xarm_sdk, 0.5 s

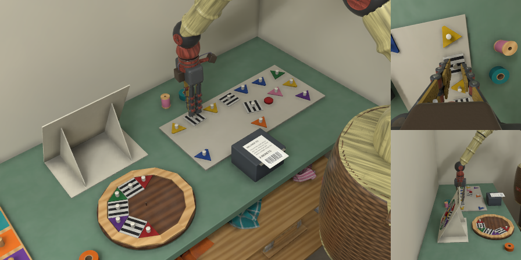R 703 -78 63, 0 0 -100, 91 -42 0, 24. Camera -24 866 1066, 44 -58 -68, -82 -57 -5
arm.set_servo_cartesian([703.4, -78.3, 62.6, -179.9, 0.1, 65.2])
arm.set_gripper_position(154)

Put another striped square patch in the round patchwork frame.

arm.set_servo_cartesian([703.2, -78.2, 38.3, -179.9, 0.0, 65.2])
arm.set_gripper_position(44)
